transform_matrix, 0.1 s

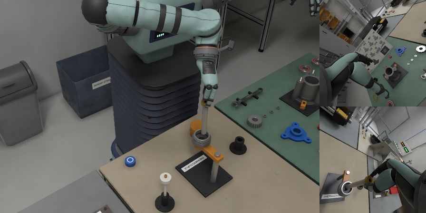R 551 -172 289, 1 -9 -100, 88 -48 5, 11, tips 13 23 105, 13 55 105, 5 38 53. L 372 390 350, 0 0 -100, -100 0 0, 81, tips 13 10 103, 18 -89 104, 3 -90 105. Base. Camera 1123 -684 925, -64 40 -66, 53 85 1
right matrix: 0.482 0.876 0.007 0.551 0.872 -0.480 -0.094 -0.172 -0.079 0.052 -0.996 0.289; gripper: 0.011; thumb: 0.013 0.023 0.105; index: 0.013 0.055 0.105; middle: 0.005 0.038 0.053
left matrix: -0.001 -1.000 -0.002 0.372 -1.000 0.001 -0.002 0.390 0.002 0.002 -1.000 0.350; gripper: 0.081; thumb: 0.013 0.010 0.103; index: 0.018 -0.089 0.104; middle: 0.003 -0.090 0.105
base: 0.000 0.000 0.000

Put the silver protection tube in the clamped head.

right matrix: 0.482 0.876 -0.004 0.552 0.871 -0.480 -0.103 -0.173 -0.092 0.046 -0.995 0.285; gripper: 0.000; thumb: 0.014 0.035 0.102; index: 0.014 0.043 0.102
left matrix: -0.001 -1.000 -0.002 0.372 -1.000 0.001 -0.002 0.389 0.002 0.002 -1.000 0.350
